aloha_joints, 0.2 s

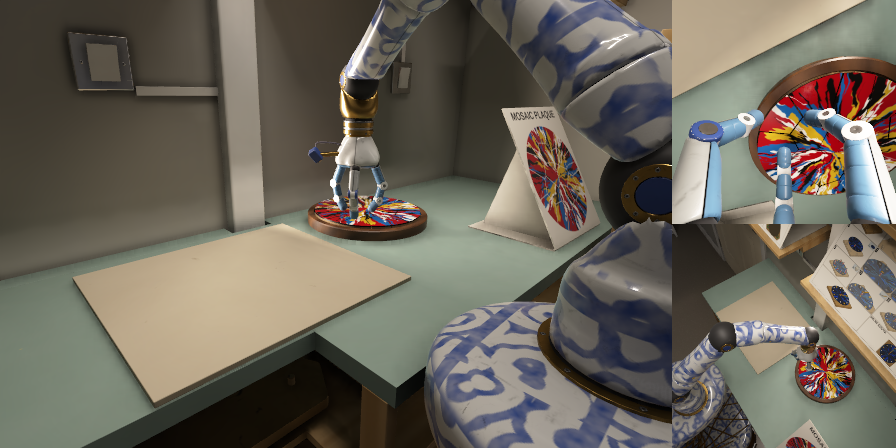R joints 9 40 -12 83 9 57 31, 573 -160 62, 0 -2 -100, 59 -81 1, 53, tips 0 -35 147, 30 17 147, -30 17 147. Torso joints 523. Base. Camera 29 421 294, 68 -66 -32, -69 -72 1
[0.154, 0.705, -0.217, 1.447, 0.150, 0.998, 0.540, 0.37, 0.000, -0.035, 0.147, 0.030, 0.017, 0.147, -0.030, 0.017, 0.147, 0.523, 0.000, 0.000, 0.000]

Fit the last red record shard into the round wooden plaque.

[0.187, 0.682, -0.213, 1.452, 0.180, 0.998, 0.533, 0.45, 0.000, -0.042, 0.147, 0.036, 0.021, 0.147, -0.037, 0.021, 0.147, 0.523, 0.000, 0.000, 0.000]
